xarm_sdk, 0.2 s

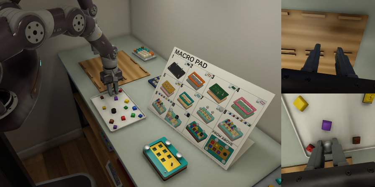R 410 174 16, 0 -1 -100, -97 -25 0, 21. L 365 442 120, -1 -1 -100, -15 99 0, 36. Base. Camera 321 -674 683, 20 75 -63, 96 -27 -1
right.set_servo_cartesian([409.9, 173.6, 16.1, 179.8, -0.3, -75.5])
right.set_gripper_position(192)
left.set_servo_cartesian([365.4, 441.6, 119.5, -179.7, -0.4, -171.5])
left.set_gripper_position(324)
base.move(0.0, 0.0, 0.0)

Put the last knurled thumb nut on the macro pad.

right.set_servo_cartesian([410.2, 171.9, 28.9, 179.7, -0.4, -75.5])
right.set_gripper_position(150)
left.set_servo_cartesian([365.2, 441.5, 119.7, -179.7, -0.4, -171.5])
base.move(0.0, -0.1, 0.0)
